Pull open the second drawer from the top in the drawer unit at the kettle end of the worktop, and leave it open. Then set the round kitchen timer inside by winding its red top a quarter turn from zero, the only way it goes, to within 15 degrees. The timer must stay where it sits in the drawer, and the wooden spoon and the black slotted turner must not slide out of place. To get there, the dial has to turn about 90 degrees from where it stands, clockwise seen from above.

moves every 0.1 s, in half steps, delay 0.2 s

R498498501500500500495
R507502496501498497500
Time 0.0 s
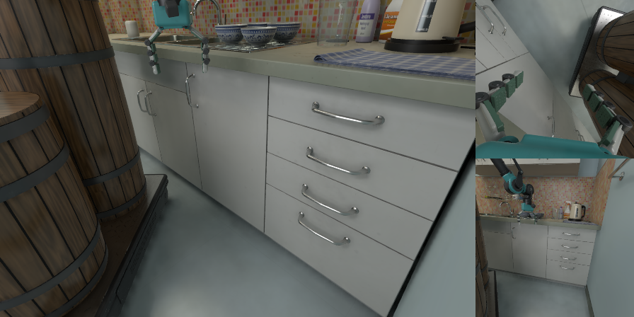C530 R461533424500600500400500502116

R522506485502494495486
R541514475504490491500
R556520466506486485475
R569526456507482480500
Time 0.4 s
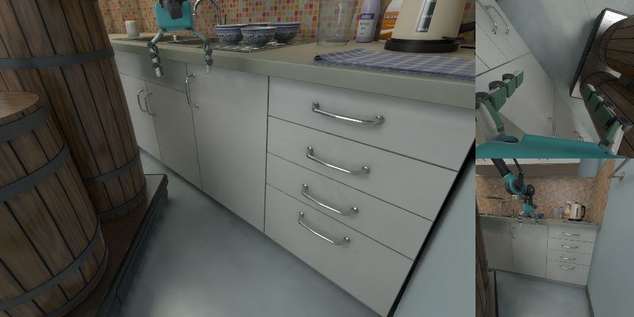C530 R466535421504600502400504498110

R578530451509480479481
R583532448509480479500
R586532449508480477482
R584534450508478477500
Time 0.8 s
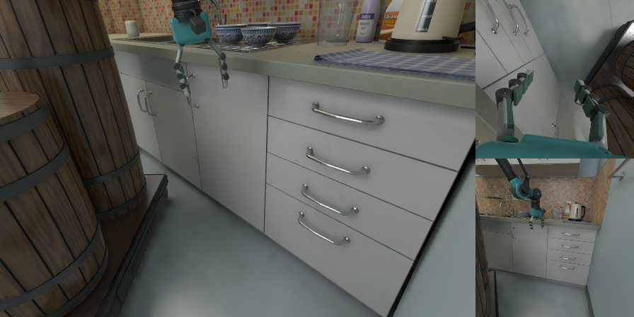C530 R482542411517598510403518484079

R585534452508478477482
R585534452508478477500
R584534453508480477483
R585534454510480476500
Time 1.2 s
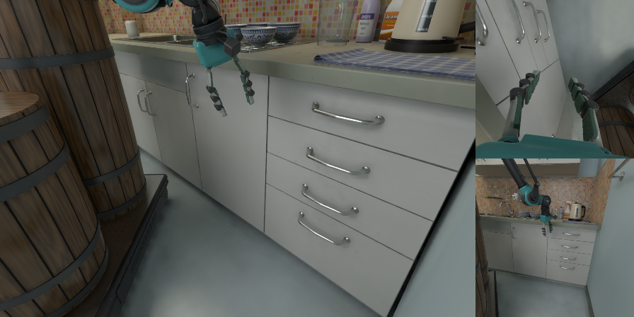C530 R501550400530593519411535470056

R586536456510478476491
R586538456508478477500
R586538458508480477500
R586540461508480477500
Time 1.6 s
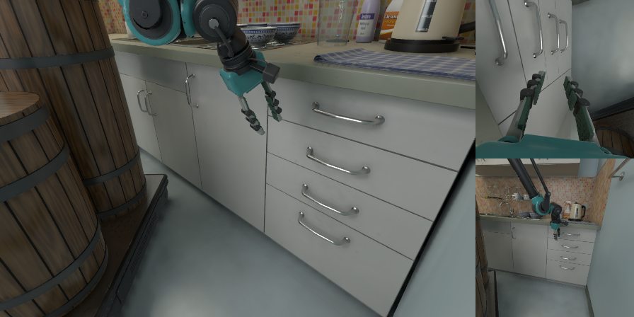C530 R520558390541586531424551460042

R586544465508480477500
R578542476509480479500
R567540485508484482500
R551534496506488485500
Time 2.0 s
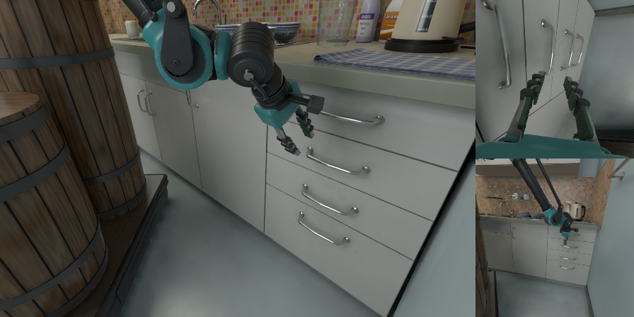C530 R536567383548578541438563454042

R534526504503490489500
R517514506502494492500
R506504503
hold
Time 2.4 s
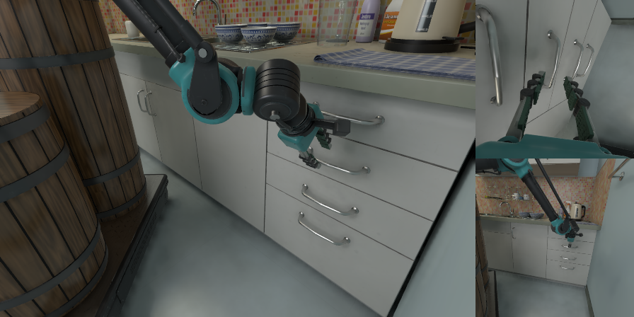C530 R547575383551571549449571451042

hold
hold
hold
R498494504
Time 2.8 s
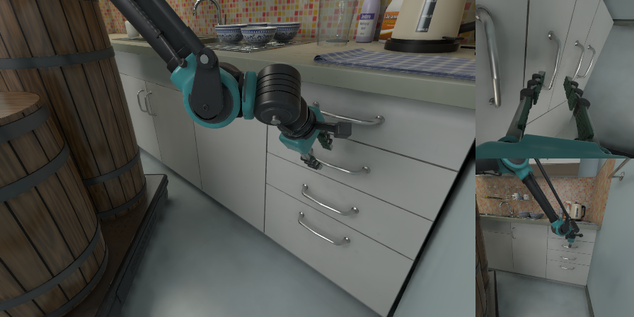C530 R547575383551570549449571451042

hold
hold
R501498502500500500494
R506506506
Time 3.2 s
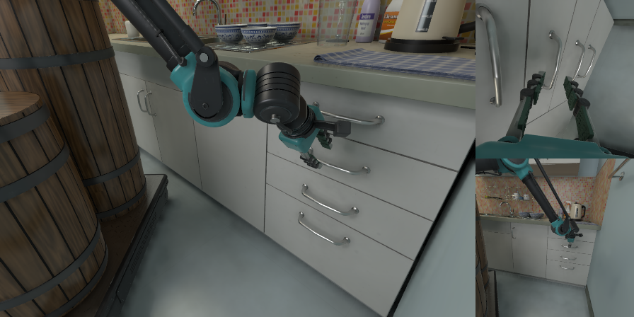C530 R547574383551570549449571451042

R512516514500500500492
R521528520
R526536526
R524534526
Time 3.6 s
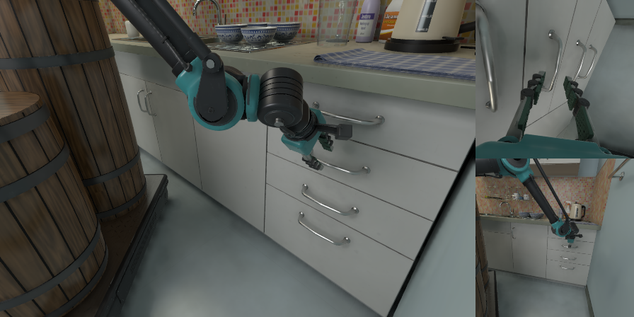C530 R550578386551570549449571451034

R520528523
R514518517
R510512510500500500466
R506506506
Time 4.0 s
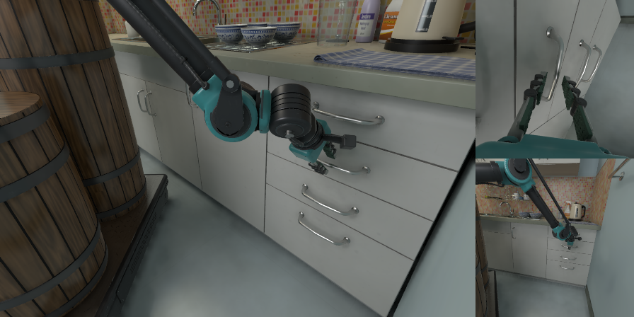C530 R554585390551571549449571451034

hold
hold
hold
R501494502
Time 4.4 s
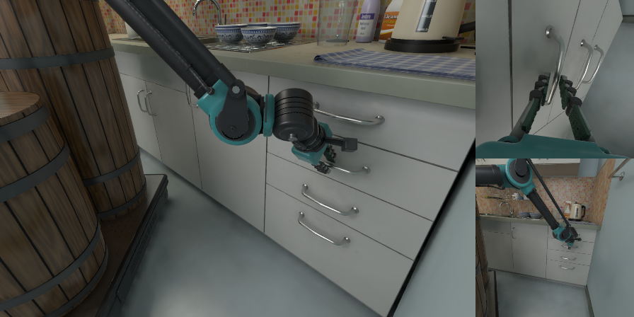C530 R555587391550571549449571451011

hold
R501494502499500498500
hold
hold
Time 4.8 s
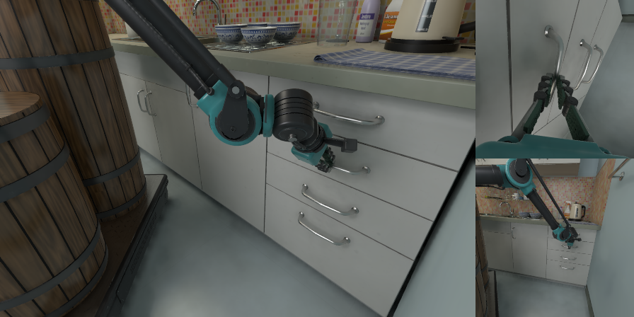C530 R555587391550571549449571451011

R493494495
R482494485
R470494471
R456494458
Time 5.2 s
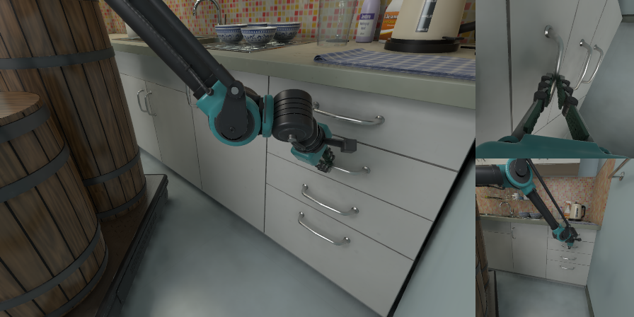C530 R554587390551570549449571452011

R442494446
R436494440
R430494434
R425494428
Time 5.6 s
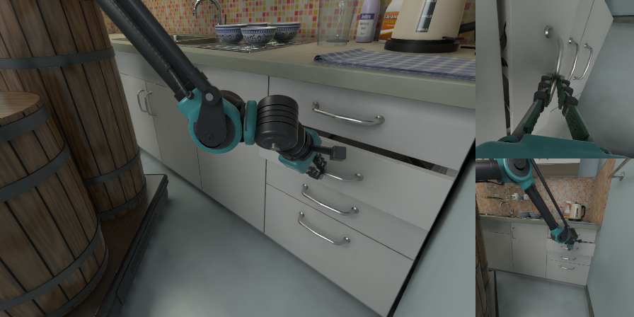C530 R544587380551570549449571452011

R420494424
R420494424
R421494425
R423494424
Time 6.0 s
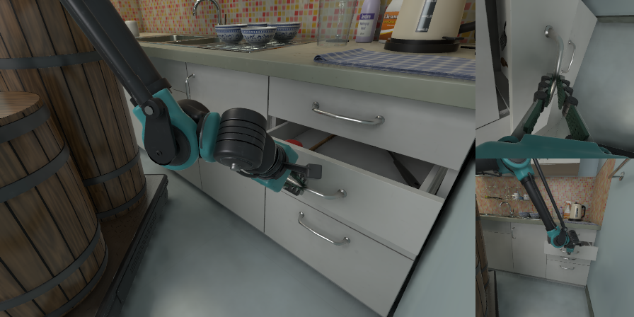C530 R528587365551570549449571452011

R421494425
R420494424
R420494424
R423494424
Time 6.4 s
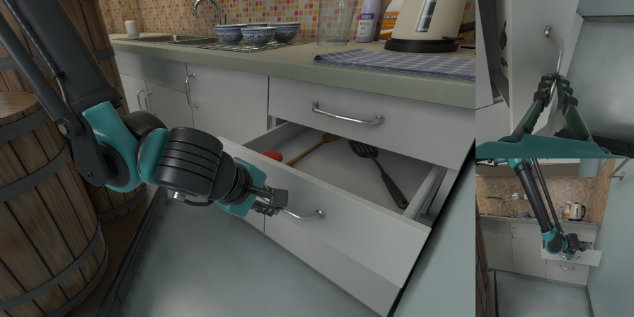C530 R511587348551570549449571452011

R424494426
R423494424
R424494426
R429494432
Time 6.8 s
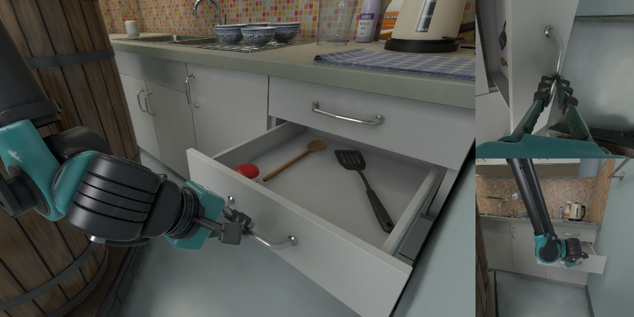C530 R494587332551570549449571451011

R440494442
R450494452
R461494464
R474494474497500499525
